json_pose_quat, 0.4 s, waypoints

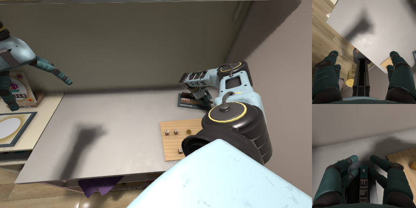R 221 -687 862, -64 -41 -65, -54 84 0, 26, tips 19 -21 131, 19 21 131, -19 21 131, -19 -21 131. L 513 -31 1225, 0 0 -100, 0 -100 0, 112, tips 19 66 131, 19 -66 131, -19 -66 131, -19 66 131. Base. Camera 106 -61 1457, 44 -48 -76, -74 -68 0
{"right": {"position": [0.221, -0.687, 0.862], "rotation": [0.402, 0.258, -0.871, 0.117], "gripper": 0.026, "thumb": [0.019, -0.021, 0.131], "index": [0.019, 0.021, 0.131], "middle": [-0.019, 0.021, 0.131], "ring": [-0.019, -0.021, 0.131]}, "left": {"position": [0.513, -0.031, 1.225], "rotation": [0.001, -1.000, 0.000, 0.001], "gripper": 0.112, "thumb": [0.019, 0.066, 0.131], "index": [0.019, -0.066, 0.131], "middle": [-0.019, -0.066, 0.131], "ring": [-0.019, 0.066, 0.131]}, "base": [0.000, 0.000, 0.000]}

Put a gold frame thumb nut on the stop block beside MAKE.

{"right": {"position": [0.222, -0.687, 0.881], "rotation": [0.398, 0.256, -0.873, 0.116], "gripper": 0.024, "thumb": [0.019, -0.020, 0.131], "index": [0.019, 0.020, 0.131], "middle": [-0.019, 0.020, 0.131]}, "left": {"rotation": [0.000, -1.000, 0.000, 0.001]}}
